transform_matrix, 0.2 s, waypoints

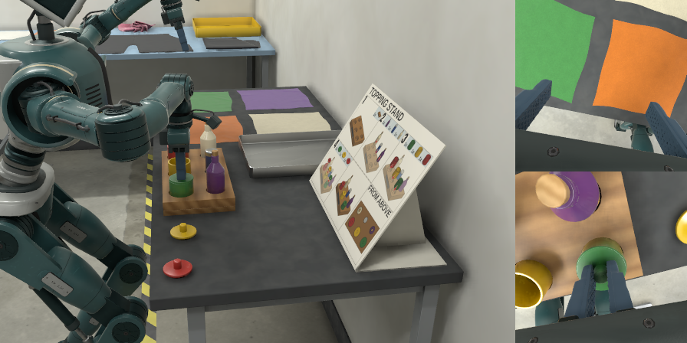R 329 -200 887, 0 0 -100, -7 -100 0, 15. L 374 462 1056, 24 0 -97, 0 -100 0, 110. Base. Camera 304 -1444 1448, 15 90 -41, 99 -16 1
right matrix: 0.997 -0.074 0.000 0.329 -0.074 -0.997 0.002 -0.200 0.000 -0.002 -1.000 0.887; gripper: 0.015
left matrix: 0.970 -0.001 0.245 0.374 0.000 -1.000 -0.004 0.462 0.245 0.004 -0.970 1.056; gripper: 0.110
base: 0.000 0.000 0.000

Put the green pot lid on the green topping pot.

right gripper: 0.040
